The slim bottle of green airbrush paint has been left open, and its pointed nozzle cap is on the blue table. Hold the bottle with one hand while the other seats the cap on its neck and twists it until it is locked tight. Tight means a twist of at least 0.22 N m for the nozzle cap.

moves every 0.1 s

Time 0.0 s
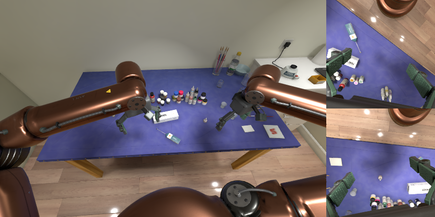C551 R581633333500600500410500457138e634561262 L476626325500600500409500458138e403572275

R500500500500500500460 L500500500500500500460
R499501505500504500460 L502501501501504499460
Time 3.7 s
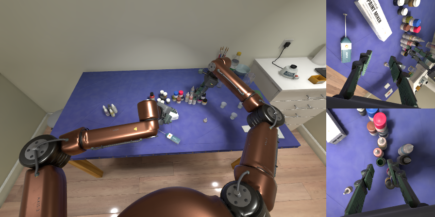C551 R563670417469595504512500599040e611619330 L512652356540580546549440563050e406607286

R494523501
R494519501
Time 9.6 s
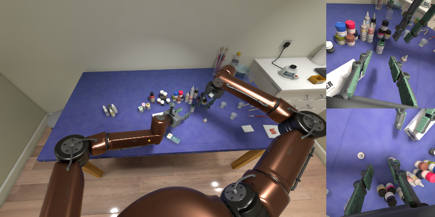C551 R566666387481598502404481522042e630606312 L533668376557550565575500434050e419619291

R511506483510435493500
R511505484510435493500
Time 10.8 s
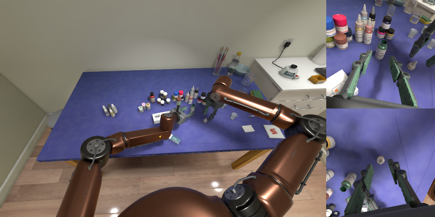C551 R574677376499600500550501414042e633607308 L544680388557550565575500434050e436627294

R499503500500487499500
hold
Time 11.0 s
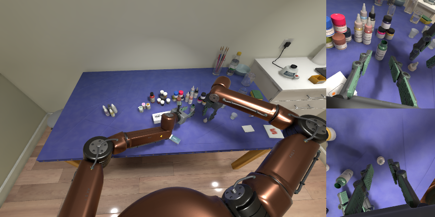C551 R573678376500600500559500419042e633608309 L545680388557550565575500434050e437627294

hold
R500499499500500500500
hold
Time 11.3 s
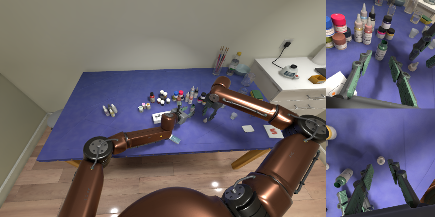C551 R573678376500600500560500420042e633608309 L545680388557550565575500434050e437627294

R500500499 L500500500
R500503499 L502501502
R500508500 L505503505
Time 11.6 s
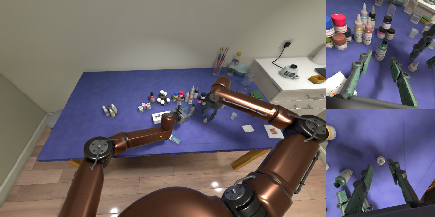C551 R574678376500600500560500420042e633608309 L545680389557550565575500434050e437627294

R500514500 L509507509
R500519500 L512509513
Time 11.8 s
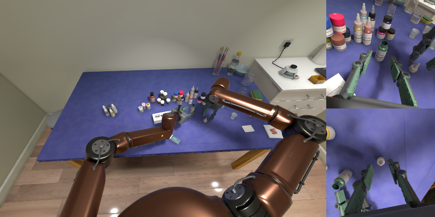C551 R574680376500600500560500420042e633609309 L546681390557550565575500434050e440628294

R500520499e500505500 L514511514
R500519500 L513510515500499500500
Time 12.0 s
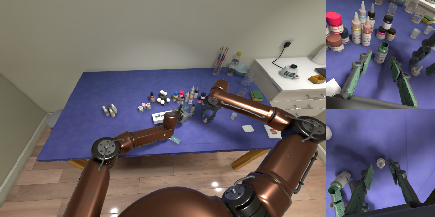C551 R574683376500600500560500420042e633611309 L548683392557550565575500434050e444629294

R500513500 L511509512
R500509500500500500475 L508507509500499500472
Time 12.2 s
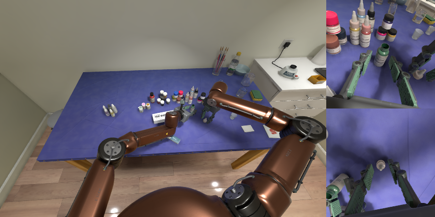C551 R573687377500600500560500420042e633612310 L551686396557550565575500434050e449631294

R500505499 L505504505
hold
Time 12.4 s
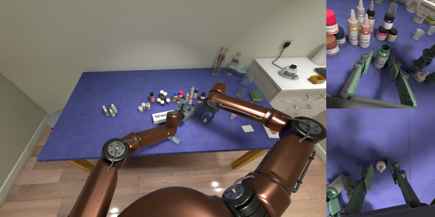C552 R574689376500600500560500420039e633613310 L552687397557550565576499434042e452631294

hold
hold
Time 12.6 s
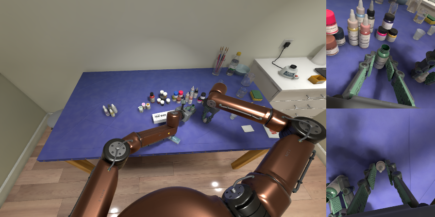C551 R574689376500600500560500420024e633613310 L552687397557550565576500435029e452631294

hold
hold
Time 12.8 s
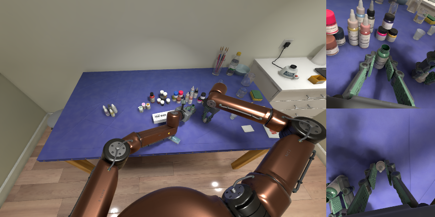C551 R574689376500600500560500420024e633613310 L552687397557550565576500435028e452631294

hold
R500498500
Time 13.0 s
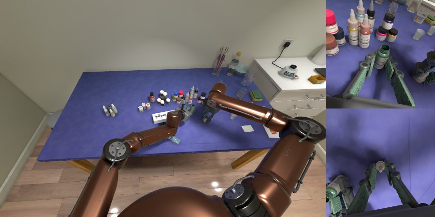C551 R574689376500600500560500420023e633613310 L552687397557550566576500435028e452631294

R500493500501496500500
R499485500501492500500
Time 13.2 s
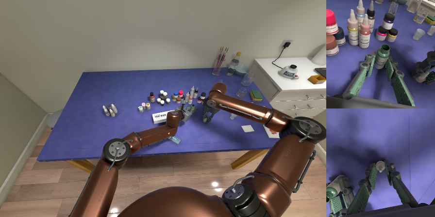C551 R574688376500600500561500421023e633613310 L552687397557550565576500435028e452631294

R498472501500485500500
R496462504500479500500
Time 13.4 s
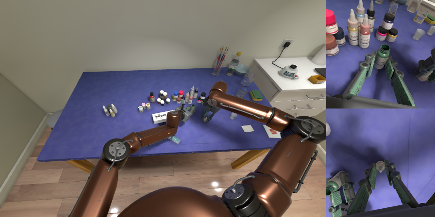C551 R573686376500600500565500424023e633611309 L552687397557550565576500435028e452631294

R489458512500474500500
R482461519500472500500
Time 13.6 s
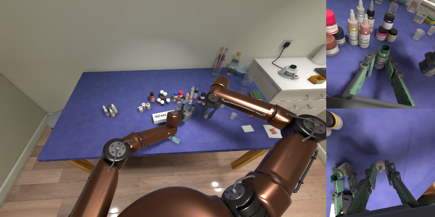C551 R573679377500600501575500433023e632609310 L552687397557550565576500435028e452631294

R474466526499471500500 L499500500
R470471531500471499500
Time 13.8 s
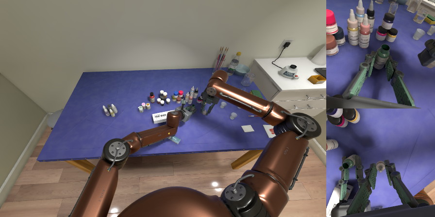C551 R568670382500600500587500451023e628613316 L552687397557550565576500435028e452631294

R467478534500471499500
R467484535501472499500e460512535
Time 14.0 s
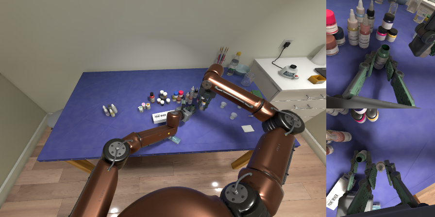C551 R562666388500600500595500468023e621617323 L552687397557550565576500435028e452631294

R470493531500475500500e465502529
R476499525501480500500
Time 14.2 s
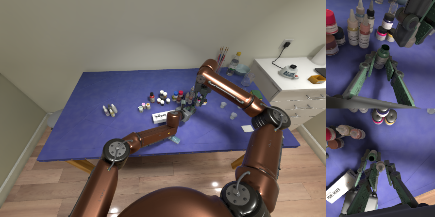C551 R557664394500600499599499484023e614618328 L552687397557550565576500435028e452631294

R486502515501488500500
R494501507
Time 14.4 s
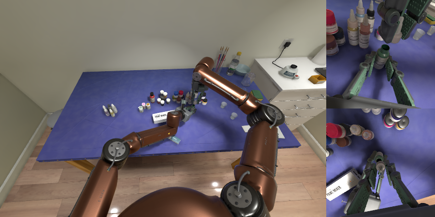C551 R554664397500600499600500492023e610618331 L552686397557550565576500435028e452631294

hold
hold
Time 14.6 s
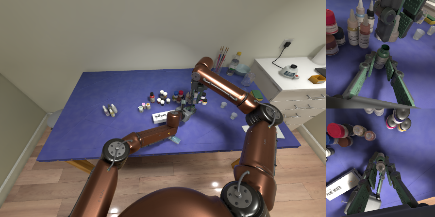C551 R553664398500600500600500495023e610618331 L552686397557550565576500435028e452631294

hold
hold
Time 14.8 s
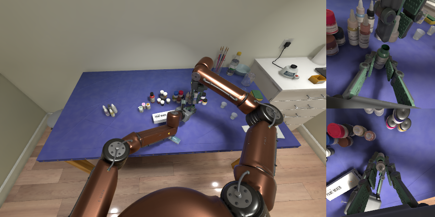C551 R553664398500600500600500495023e610618331 L552686397557550565576500435028e452631294

hold
R500502499500499500500
